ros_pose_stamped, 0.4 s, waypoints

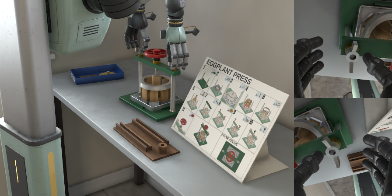R 475 -94 228, 0 0 -100, -44 -90 0, 64, tips 0 -42 145, 23 40 146, 0 40 147, -23 40 147. L 526 155 229, 0 0 -100, -15 -99 0, 65, tips 0 42 145, 23 -39 147, 0 -40 147, -23 -40 147. Base. Camera -758 -1177 780, 65 65 -39, 71 -71 0
right_pose: {position: {x: 0.4749, y: -0.0945, z: 0.2282}, orientation: {x: 0.974, y: -0.226, z: 0.000, w: 0.000}}
right_gripper: {position: 0.0641}
right_thumb: {thumb_x: 0.0000, thumb_y: -0.0416, thumb_z: 0.1451}
right_index: {index_x: 0.0230, index_y: 0.0398, index_z: 0.1465}
right_middle: {middle_x: 0.0000, middle_y: 0.0402, middle_z: 0.1469}
right_ring: {ring_x: -0.0230, ring_y: 0.0397, ring_z: 0.1467}
left_pose: {position: {x: 0.5261, y: 0.1548, z: 0.2286}, orientation: {x: 0.997, y: -0.077, z: 0.002, w: 0.000}}
left_gripper: {position: 0.0646}
left_thumb: {thumb_x: 0.0000, thumb_y: 0.0420, thumb_z: 0.1452}
left_index: {index_x: 0.0230, index_y: -0.0395, index_z: 0.1466}
left_middle: {middle_x: 0.0000, middle_y: -0.0404, middle_z: 0.1469}
left_ring: {ring_x: -0.0230, ring_y: -0.0401, ring_z: 0.1466}
base: {forward: 0.0000, left: 0.0000, turn_left: 0.000}

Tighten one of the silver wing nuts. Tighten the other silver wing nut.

right_pose: {position: {x: 0.4890, y: -0.1261, z: 0.2281}, orientation: {x: 0.973, y: -0.230, z: 0.000, w: 0.001}}
right_gripper: {position: 0.0635}
right_thumb: {thumb_x: 0.0000, thumb_y: -0.0415, thumb_z: 0.1452}
right_index: {index_x: 0.0230, index_y: 0.0403, index_z: 0.1465}
right_middle: {middle_x: 0.0000, middle_y: 0.0396, middle_z: 0.1469}
right_ring: {ring_x: -0.0230, ring_y: 0.0393, ring_z: 0.1467}
left_pose: {position: {x: 0.5108, y: 0.1872, z: 0.2289}, orientation: {x: 0.997, y: -0.077, z: 0.002, w: 0.000}}
left_thumb: {thumb_x: 0.0000, thumb_y: 0.0419, thumb_z: 0.1453}
left_index: {index_x: 0.0230, index_y: -0.0399, index_z: 0.1462}
left_ring: {ring_x: -0.0230, ring_y: -0.0403, ring_z: 0.1464}
base: {forward: 0.0000, left: -0.0002, turn_left: 0.000}
